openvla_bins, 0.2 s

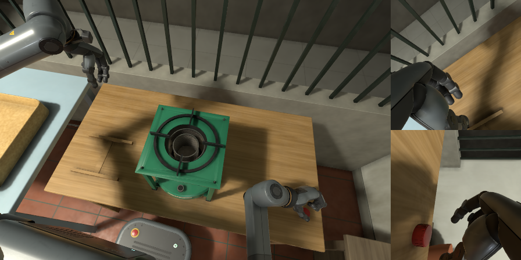R 404 276 693, 56 78 26, 77 -61 17, 34, tips 17 12 124, 27 82 125, 6 43 75, -13 40 66. L -310 -158 649, -3 82 58, -16 57 -81, 29, tips 17 -24 124, 26 -69 125, 6 -69 125, -13 -40 66. Base. Camera 1520, 1 -49 -87

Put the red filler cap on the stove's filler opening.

128 131 133 128 128 128 73 127 125 129 128 129 129 128 128 128 128 129 129 128 128 128 128 128 128 76 128 128 128 128 128 128 128 128 128 128 128 128 128 128 128
